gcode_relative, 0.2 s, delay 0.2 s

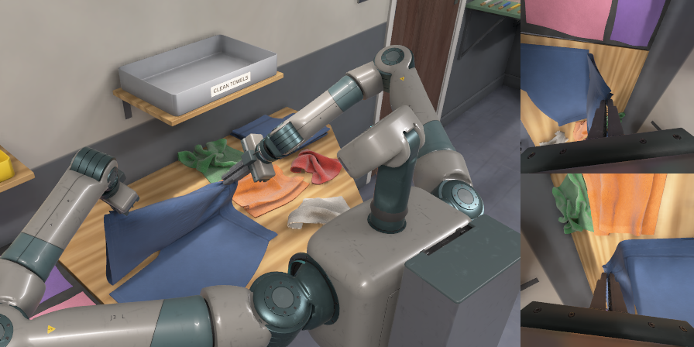R 669 -43 153, 61 35 -71, -79 20 -58, 5. L 569 320 280, 53 -29 -80, 80 47 37, 4. Base. Camera -395 611 1015, 67 -49 -56, -59 -81 0

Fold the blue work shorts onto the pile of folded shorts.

T1 G91 G1 X-13.9 Y-2.2 Z-7.0 A-0.7 B0.7 C1.2 S6.9
T2 G91 G1 X-27.8 Y-5.2 Z-15.0 A-1.8 B2.8 C-4.1 S6.2
